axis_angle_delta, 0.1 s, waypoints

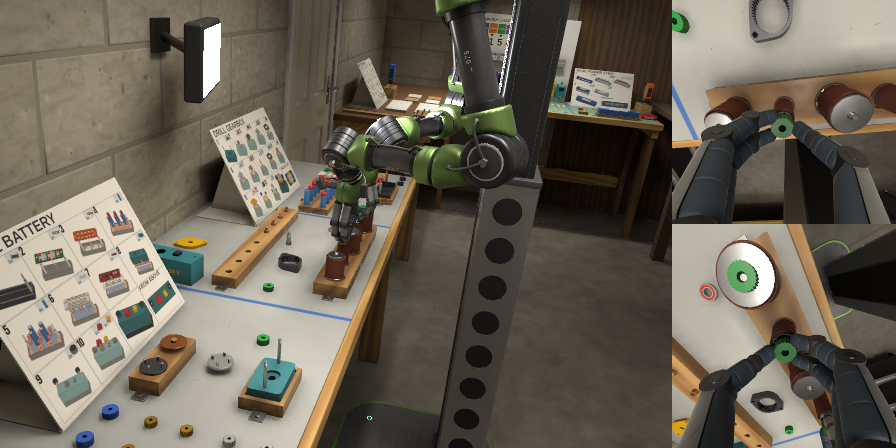R 244 -70 108, -1 1 -100, -93 36 1, 15, tips 0 -17 145, 12 15 146, -12 15 146. L 240 90 108, 1 2 -100, -19 -98 -2, 15, tips 0 17 145, 12 -15 146, -12 -15 146. Base. Camera -20 1394 648, 20 -91 -36, -97 -24 8

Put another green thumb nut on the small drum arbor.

right position: 0.1 0.0 0.0; rotation: -0.02 -0.01 -1.00 38.0; gripper: 0.0; thumb: 0.0 1.0 -0.4; index: 0.0 -0.8 -0.3; middle: 0.0 -0.9 -0.4
left position: -0.1 0.0 0.0; rotation: -0.02 0.02 -1.00 38.5; gripper: 0.1; thumb: 0.0 -1.0 -0.3; index: 0.0 0.8 -0.3; middle: 0.0 0.8 -0.3
base: -0.1 -0.1 0.0
